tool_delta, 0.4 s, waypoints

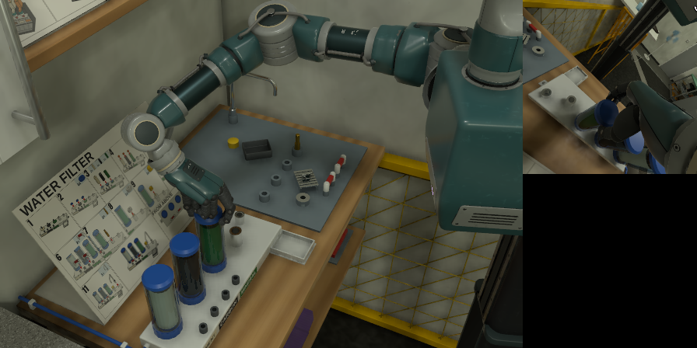R -121 776 813, 0 100 -1, 97 0 -26, 52, tips 15 14 124, 24 81 125, 6 80 125, -10 40 65, -21 39 58. Base. Camera 962, -1 64 77, 100 2 0

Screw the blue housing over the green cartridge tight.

R501499501500500599484t502521497i499488499m500489498r500500496l501501496 B500500500
